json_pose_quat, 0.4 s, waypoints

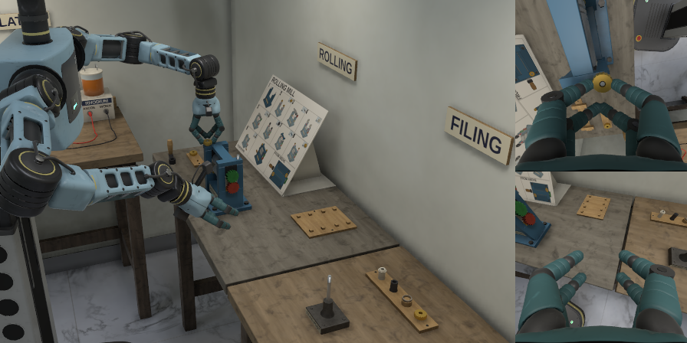R 462 -217 976, 66 38 -64, 50 -87 0, 47, tips 19 -31 131, 19 32 131, -19 31 131, -19 -31 131. L 454 244 983, 0 0 -100, -100 -4 0, 20, tips 20 20 129, 19 -16 131, -19 -6 127, -19 3 126. Base. Camera 386 -1447 1681, 12 89 -44, 99 -13 0
{"right": {"position": [0.462, -0.217, 0.976], "rotation": [0.109, -0.876, -0.234, -0.408], "gripper": 0.047, "thumb": [0.019, -0.031, 0.131], "index": [0.019, 0.032, 0.131], "middle": [-0.019, 0.031, 0.131], "ring": [-0.019, -0.031, 0.131]}, "left": {"position": [0.454, 0.244, 0.983], "rotation": [0.001, 0.722, -0.692, -0.001], "gripper": 0.020, "thumb": [0.020, 0.020, 0.129], "index": [0.019, -0.016, 0.131], "middle": [-0.019, -0.006, 0.127], "ring": [-0.019, 0.003, 0.126]}, "base": [0.000, 0.000, 0.000]}

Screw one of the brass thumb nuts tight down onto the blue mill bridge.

{"right": {"position": [0.461, -0.217, 0.977], "rotation": [0.110, -0.875, -0.234, -0.409], "thumb": [0.019, -0.032, 0.131]}, "left": {"position": [0.457, 0.243, 0.985], "rotation": [0.004, 0.598, -0.802, -0.001], "gripper": 0.005, "thumb": [0.019, -0.010, 0.114], "index": [0.020, 0.032, 0.090], "middle": [-0.019, 0.028, 0.098], "ring": [-0.019, -0.030, 0.097]}, "base": [0.000, 0.000, 0.001]}
